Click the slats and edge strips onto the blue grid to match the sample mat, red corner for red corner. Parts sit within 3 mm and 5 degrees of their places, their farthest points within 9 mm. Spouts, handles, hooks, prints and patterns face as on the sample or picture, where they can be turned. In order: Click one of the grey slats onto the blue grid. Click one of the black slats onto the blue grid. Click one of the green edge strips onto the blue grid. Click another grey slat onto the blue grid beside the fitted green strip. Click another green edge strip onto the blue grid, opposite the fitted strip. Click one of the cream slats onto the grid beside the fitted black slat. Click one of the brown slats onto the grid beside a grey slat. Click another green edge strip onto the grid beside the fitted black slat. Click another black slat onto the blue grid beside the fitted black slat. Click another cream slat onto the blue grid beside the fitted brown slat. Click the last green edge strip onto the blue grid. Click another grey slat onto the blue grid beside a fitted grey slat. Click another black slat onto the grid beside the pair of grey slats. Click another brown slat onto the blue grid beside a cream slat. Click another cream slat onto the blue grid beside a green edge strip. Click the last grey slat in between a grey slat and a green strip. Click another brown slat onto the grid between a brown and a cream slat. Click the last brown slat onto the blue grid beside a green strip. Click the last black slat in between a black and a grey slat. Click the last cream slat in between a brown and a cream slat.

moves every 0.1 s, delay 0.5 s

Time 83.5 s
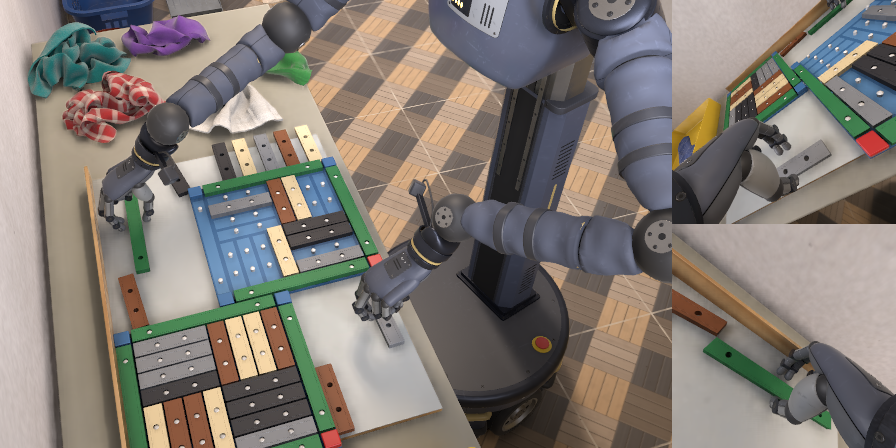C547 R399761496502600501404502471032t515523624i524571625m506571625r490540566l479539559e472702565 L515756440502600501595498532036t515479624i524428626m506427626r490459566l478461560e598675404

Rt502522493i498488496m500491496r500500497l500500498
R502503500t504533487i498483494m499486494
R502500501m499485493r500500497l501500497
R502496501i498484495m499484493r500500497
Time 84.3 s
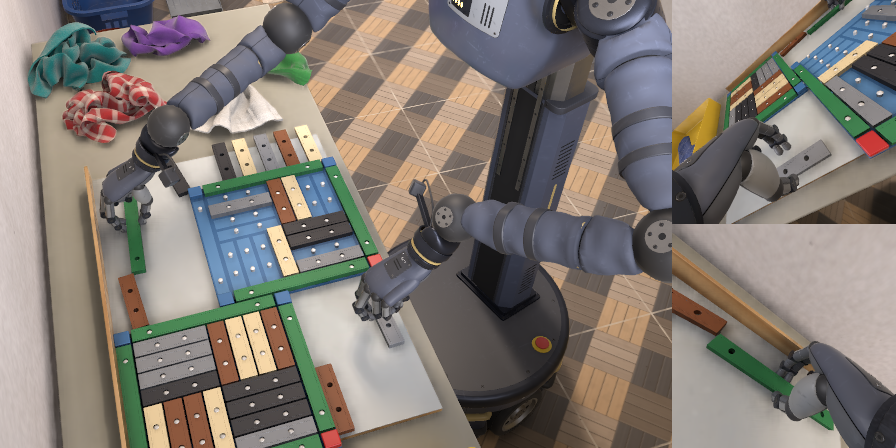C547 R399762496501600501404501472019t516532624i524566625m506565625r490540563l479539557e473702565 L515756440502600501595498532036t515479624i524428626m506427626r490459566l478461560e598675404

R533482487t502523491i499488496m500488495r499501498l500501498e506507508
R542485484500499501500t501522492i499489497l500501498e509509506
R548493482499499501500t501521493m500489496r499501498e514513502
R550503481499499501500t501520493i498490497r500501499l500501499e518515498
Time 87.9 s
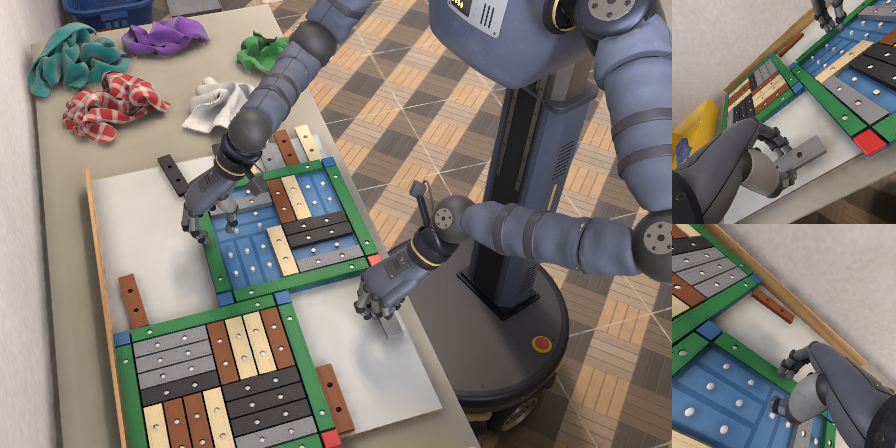C547 R441757483510599503406511469031t514524624i523569625m506570625r490541560l479540554e485712567 L513754442502600501596498527022t515471624i524435626m506434625r490460561l479461555e596675404

R505519503i501510504m501508504 L469501524501518501500i499507498l500499499
R506504503i502512504m501509504 L469501524501518501500t502486496i499508498m499505498r500499499
R505492505t501498501i502514504m501512504e495497504 L469501524500519501500t502483495i498510497m499507497r500498499
R501486511502500498500i502512502m501509502l501500501 L469500524500519501500t503480494i498512497m499509497
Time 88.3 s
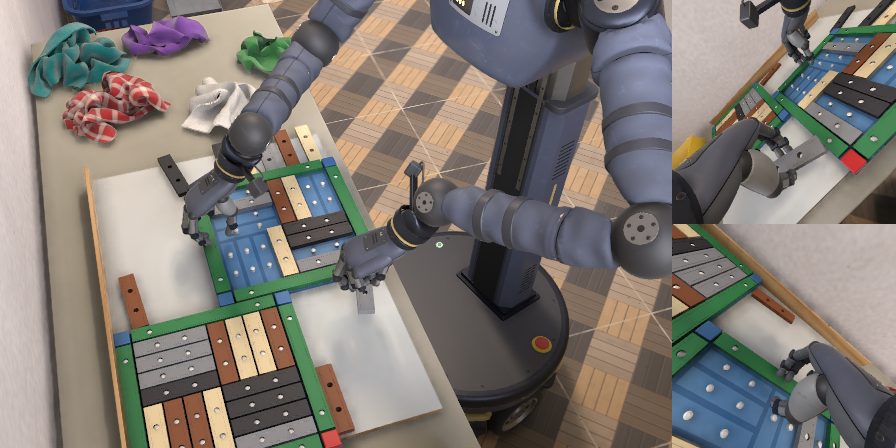C547 R440758483508600501405508469027t514524624i523565623m506566623r490540565l478539557e485712567 L504749452500600500600500500023t515472624i524435625m506434625r490459558l478460552e584672403

R497482520500500500500i500504500m500503500 L471499525501518501500t503479493i498512496e455481512
R497486531499500501500t500499500i499496499m499497499 L473498527501518501500t503478493i499513496m500510497e452477516
R497491537499500502500i499494499m499495499 L473498526500518501500m500509497e453476520
R496496539m500496499 L475500523501517501500t502479493e454474524
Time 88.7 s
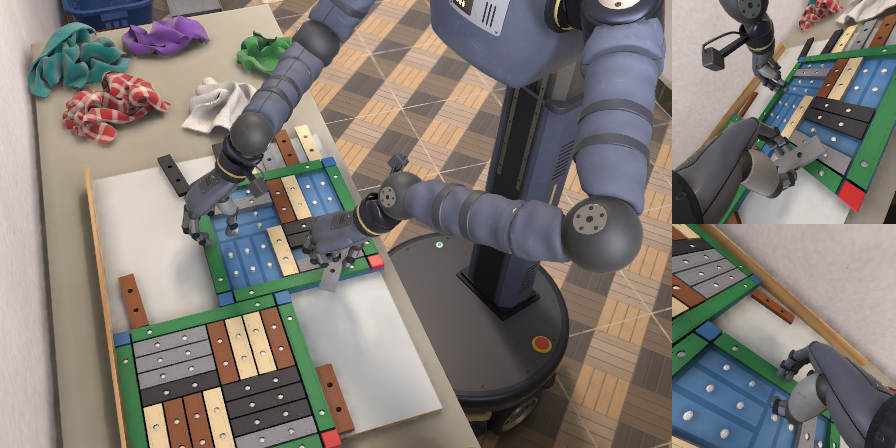C547 R441757483509600503406510469032t514524624i524570626m507571626r490540566l478539559e485712567 L491749463499600500596501473023t515472624i524434625m506434625r490458556l478459551e568671406

R496500538500500501500i500498499m500498499 L476500520501516500500t502480494i498512497m500508497e462478524
R497501537500500502500 L476500518500515501500t502481495i498511497e473496522
R497500538500501502500 L476499520500515501500t502482495m499507498
R496500540499501502500 L476500522501516501500t502483495i498510497
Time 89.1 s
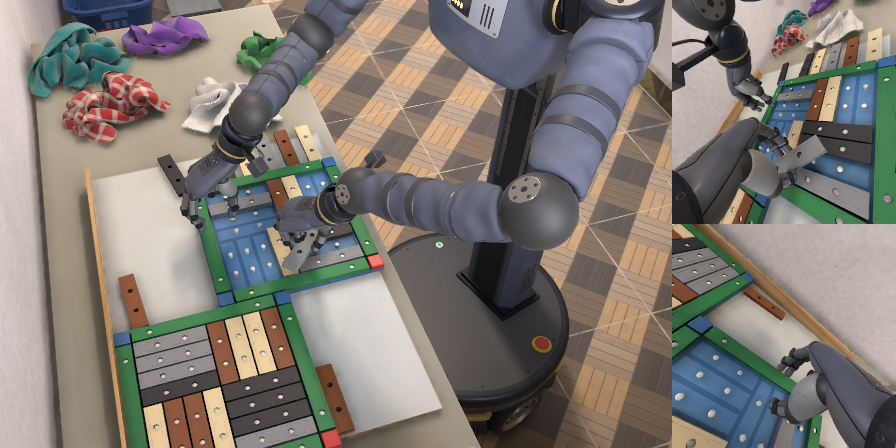C547 R441751493509600502405509469039t515522625i524576626m506575626r490540566l479539560e483712579 L479749474498600502585503447022t515472624i524435625m506434625r490457556l478459551e548662413

R496501543 L474502524501517501500t502485496i499509497m499506498
R496504544500500502500 L474506524501519501500t502486496m500505498
R496509540500500502500 L476510522501519501500t502487497i499508498
R497512533499500502500 L480512518501518501500
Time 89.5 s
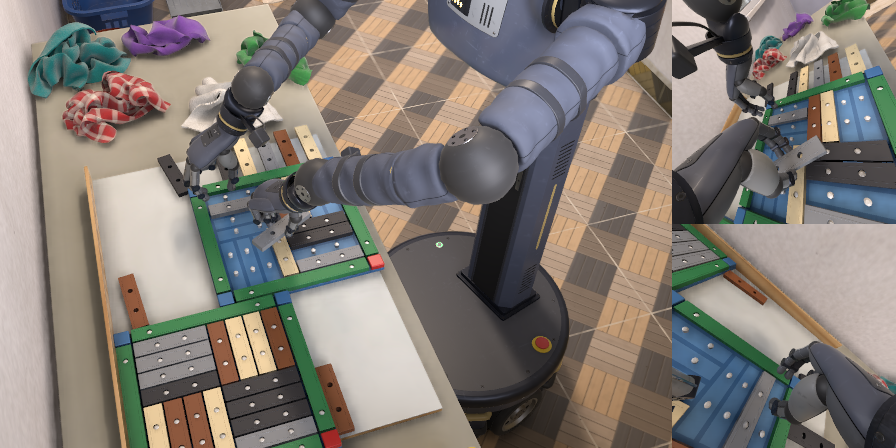C547 R439750510506600502405506469036t515521625i524572625m506572625r490540566l479539560e485710595 L468749483497600502570503428022t515472624i524435626m507434625r490457556l478459551e536660423

R498511523 L485511512500514501500
R499508514500500501500 L491508507500510501500
Lm500504499
R500501501
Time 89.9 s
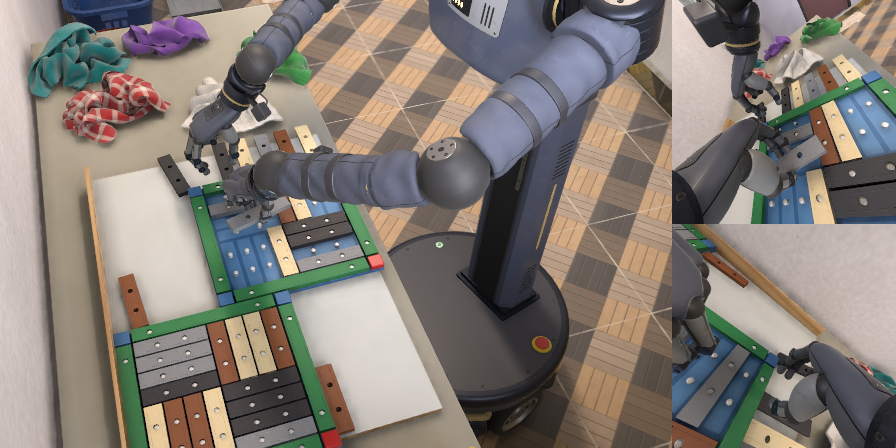C547 R437751528503600501405503470036t515521625i524572625m506572625r490540566l479539560e489704613 L457751493498600505549505413023t515472624i524435625m506434625r490457556l478459551e530675437

hold
Lt501488497i499508498
Lt501489497i499507498
L500500500m500504499
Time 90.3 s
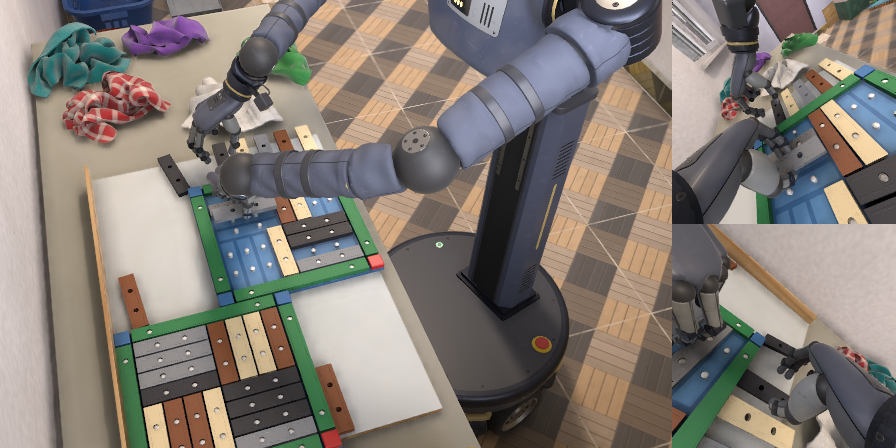C547 R437756537501600500405501469036t515521625i524572625m506572625r490540566l479539560e492701619 L451755499499600506531506405023t515473624i524435626m506434625r490457556l478459551e526680449

R501502500 L500502500499499501500t501490497
R502506499500501500500 L499505500499498501500t501488497
R502509500 L499506501t502487497i499508498
R501509500 L500506501t502488497i499507498
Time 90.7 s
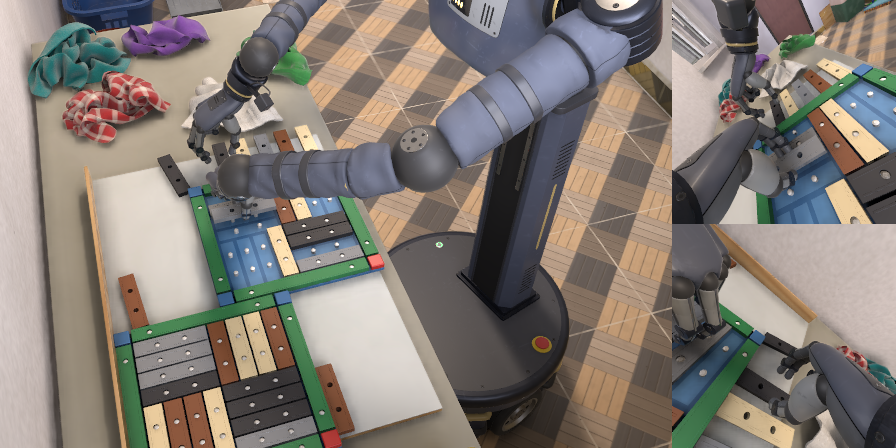C547 R437756537501600500405501469036t515521625i524572625m506572625r490540566l479539560e492701619 L451755498498600506532506405023t515472624i524435626m506434625r490457556l478459551e526679448

R500509500e499500499 L500505500499500500500t501495499i500503499m500502499
R500508500e498500499 L500504500t500501500i500499500m500499500
R499506500e500501499 Lt500502500i500498500m500498500
R500505500t500503500i500498500m500498500 Lt500503500i500496500m500496500
